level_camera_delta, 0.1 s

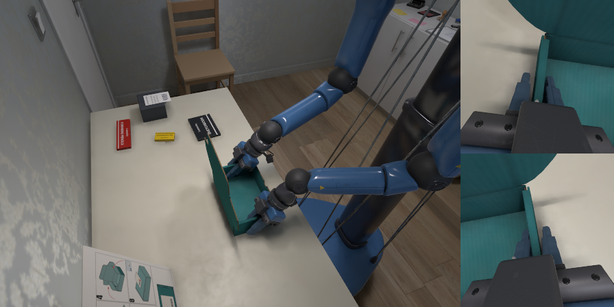R 6 795 645, -61 78 -14, -30 -6 95, 18. L 74 800 428, -57 79 -21, -30 4 95, 24. Base. Camera 825, 1 73 68, 100 -1 0

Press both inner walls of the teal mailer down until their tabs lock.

R497502500500500500506 L499517496497499501505 B500500500
